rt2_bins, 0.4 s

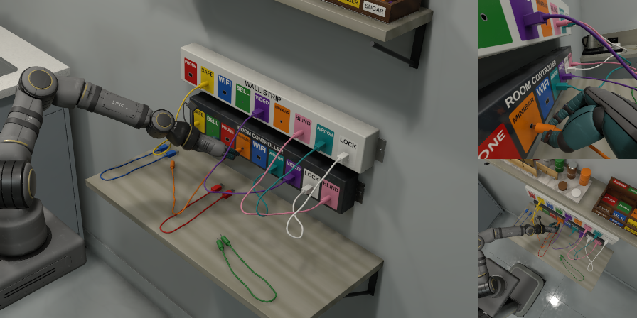R 635 -119 139, 81 -3 -58, -4 -100 0, 3, tips 13 28 105, 14 49 106, 5 37 56. Base. Camera -462 -1205 1139, 60 58 -55, 71 -70 3

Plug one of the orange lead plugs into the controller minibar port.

0 131 128 128 128 128 128 255 128 128 128 128 128 128 128 128 128 128 128 128
